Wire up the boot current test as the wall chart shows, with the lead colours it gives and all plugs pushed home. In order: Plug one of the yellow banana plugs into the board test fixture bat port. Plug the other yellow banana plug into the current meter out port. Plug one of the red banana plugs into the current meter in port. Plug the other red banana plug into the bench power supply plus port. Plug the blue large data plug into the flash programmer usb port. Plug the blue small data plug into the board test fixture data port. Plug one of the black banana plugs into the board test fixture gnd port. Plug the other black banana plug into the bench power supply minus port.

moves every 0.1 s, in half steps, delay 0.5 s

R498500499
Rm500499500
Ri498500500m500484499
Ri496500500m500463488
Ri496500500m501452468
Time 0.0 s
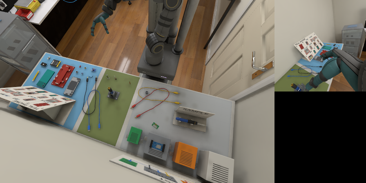C568 R433641402500554416402517511081t513490603i518589604m503590605e534610418

Ri497500500m502463463
Rm502483472
hold
Rm500498494
Rm500500496
B499503500
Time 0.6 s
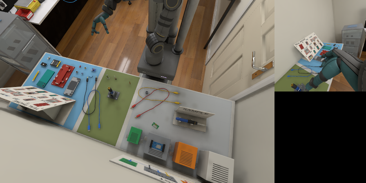C568 R433641402500554416402516511063t513490603i514589604m504541579e534610418

B496510500
Rm500500499 B492520500
B487531500
B483541501
B480549501
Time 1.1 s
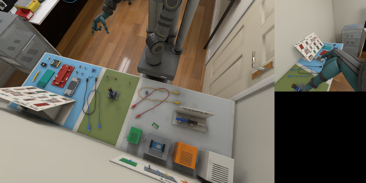C568 R433641402500554416402517511061t513489603i513589604m505537563e534610418

B477555501
B475560500
B474564500
B473566500
B473565501
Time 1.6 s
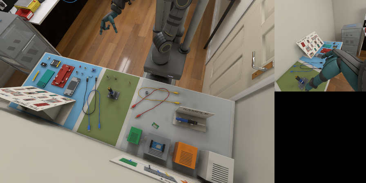C568 R451641403500554416402517511061t513489603i513589604m505537562e552610419

B474563501
R497500497 B476559501
B478554500
B481547500
B484538500
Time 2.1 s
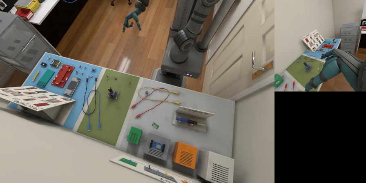C568 R486641405500554416402516511061t513489603i513589604m505537562e587610421

B488528500
B493518500
B497508500
hold
hold
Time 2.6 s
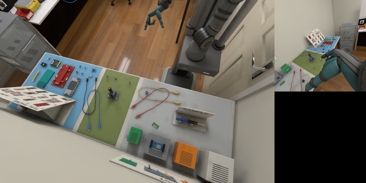C568 R515641406500554416402516511061t513489603i513589604m505537562e616610423

hold
hold
hold
hold
R503518481503494500500t500505501i500495501
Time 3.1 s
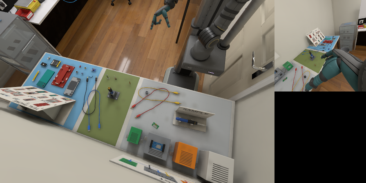C568 R519641407500554416402517511061t513489603i513589604m505537562e621610423

R507538464504486501500t500509500i499490499
R514564441509474502500t500512495i500488494
R517580425510466504500t500513489i500487487
R521592415513456506500t500512487i500489488
R522596411515450507500t500511490i500490492
R522594411516444509500t501511495i501490497
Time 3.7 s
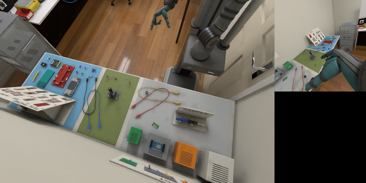C568 R520643405502555417402516508054t513494604i513583605m505537562e621610424

R522592413516442509500t501510498i501489499
R521590415515440510500t501511499i501489500
R521588418514440512500t501509500i501495500
R520588419514440515500i500496500
R520588419512440516500t500504500i500498500
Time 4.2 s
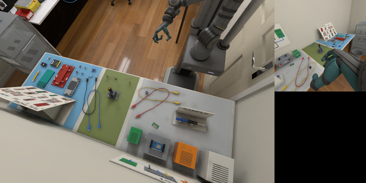C568 R525661389523563426403512480026t513513591i513565591m505537562e614608425

R520588419511438518500t499496499i500495499
R521588418508438518500t500496500i500499500
R523588416506440518500t501500500
R524590415506442518500t501505499i501496499m500500499
R525594413503442518500t500501500i500500501m499500500
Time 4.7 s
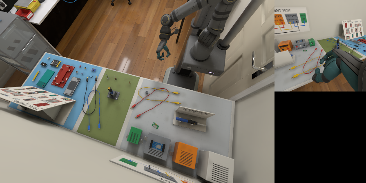C568 R530679373545572447419509443008t515525591i515555591m505537562e597606415

R525596410503444518500t500501500i500499500m500499500
R526598412501450517500t500500501i500502501m500500501
R527596415500458516500i500501500
R528588431499468510500t500501500
R526574449499480507500
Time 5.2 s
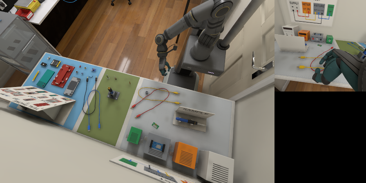C568 R535698357552581472449504414006t515525590i515551591m505537562e581610396

R519550469499490504500
hold
hold
hold
hold
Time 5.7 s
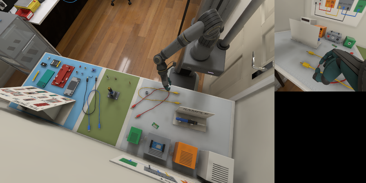C568 R540717342551585488476501403007t515525591i515553592m505537563e572620381

R507510495t500502500i500497500
R515520489t500502499i500498499m500500499
R519530487t501507497i501494497m500500498
R518534489t500501500i500499500m500500499
R512530495500502500500t500504498i501495498m500500499
R510524498t499498502i499501502m500500501
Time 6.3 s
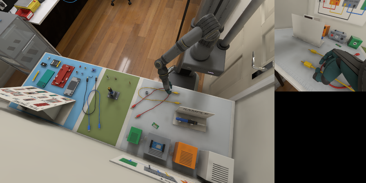C568 R542720340550586488477500403006t515526590i515552592m505537563e571621380

R507514498t500501500i500498500
R507508498t499499502i499502502
R505504497t500500501
R504504498
Ri500501500
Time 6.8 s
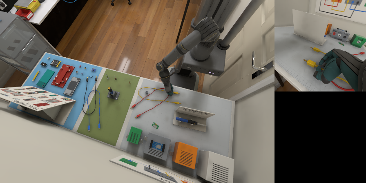C568 R545726339550586488476500403000t515530589i516547590m505537561e570624377

hold
Rt500499500
hold
hold
Rt500504500i501496500
hold
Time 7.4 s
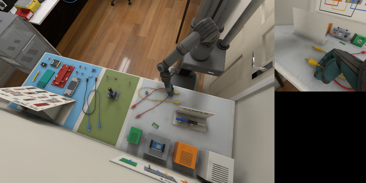C568 R546727338550586488476500403001t515529590i515549591m505537562e570624377

Ri500495500
Rt500499500i499500500
Rt500505498i500494497m500500499
Rt501511494i502489493m500500497
Rt502515492i503486491
Rt502514492m500500497
R501498498t501510495i501491494m500500497
R501492498t501506497i501494497
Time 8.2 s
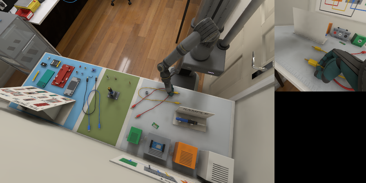C568 R546727338550586488476500403000t515531590i515547592m505537562e570624377

R501484498t500506497m500500497
R500474500
R497464500m500500498
R497456500m500500498
R500454500
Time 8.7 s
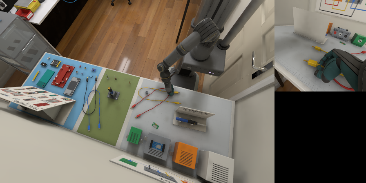C568 R546727338550586488476500403000t515533590i517545591m505537558e570624377

R500460500
R500470500m500501499
hold
hold
hold
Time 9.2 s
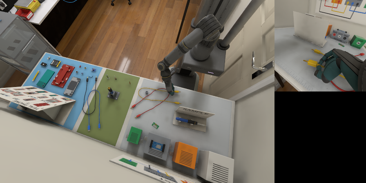C568 R546721338550586488476500403000t515533590i517545591m505537554e573620380

hold
R489476501501504498500
R476452503503510500500
R458426509504516498500
R443412514506524500500
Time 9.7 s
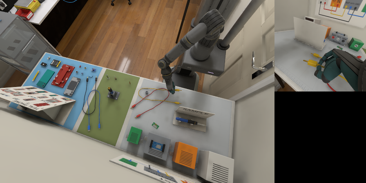C568 R546717338550586488476500403000t515533590i517545591m505538553e575618382

R427406516507530498500
R419404517508534497500
R412408516508536497500
R407412515508540497500
R403420508510542495500
R397428503510544495500
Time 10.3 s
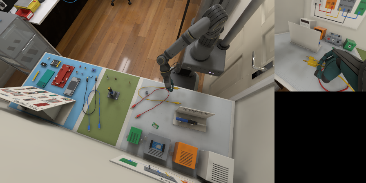C568 R540705340549586485467502406000t515533590i517545591m505538553e580613388

R392438496508546494500
R390448489508548494500t501508496i501492495m500500499
R392456475508548494500t501509495i501491494
R399466457508550494500t501511494i501490493
R415478434507550492500t502512493i501488492
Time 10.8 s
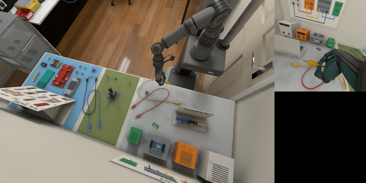C568 R521687342546586478444509418000t515533590i517545591m505538553e580612391

R434490411507550492500t502513493i502487492e482542439
R463504393505550491500t502514492i502487491
R489518385505550491500
R515532386504550490500
R534542391504550490500
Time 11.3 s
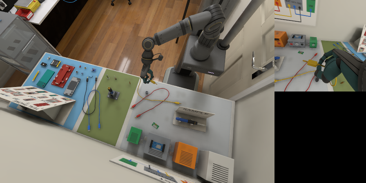C568 R500677338542585468421517442000t515533589i517545591m505538552e574618384

R548548399504550490500
R559554405502550491500
R565558413501548490500
R569560417501548490500
R574562421501546490500t502512494i502488493e567544444
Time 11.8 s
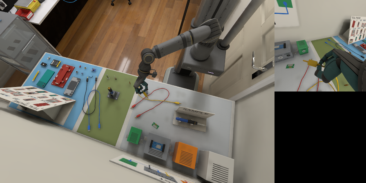C568 R494680317535584459407525473000t515533589i516545591m505538552e576625371

R580562424499546492500t501510495i501490494
R587564430499542492500t502511494i502489493
R592564437498540490500i502489493
R594570447497538492500t501509495i501491494
R590574454497536492500t501506497i501494497
